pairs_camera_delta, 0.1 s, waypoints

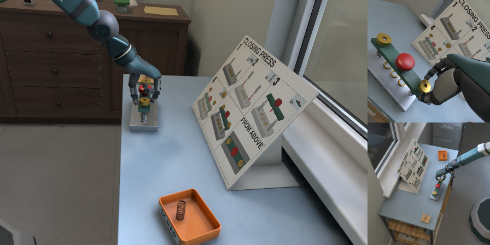R -111 -67 871, -10 85 51, 95 -6 29, 20, tips 11 22 125, 19 69 126, 6 44 70. Camera 502, 10 -85 -51

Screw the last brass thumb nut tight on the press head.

position x=+0 y=+0 z=+0 rotation rx=+0.0 ry=+0.6 rz=+0.7 grip=-19 thumb thumb_x=-8 thumb_y=+15 thumb_z=-1 index index_x=+10 index_y=-14 index_z=-2 middle middle_x=+0 middle_y=+0 middle_z=+0
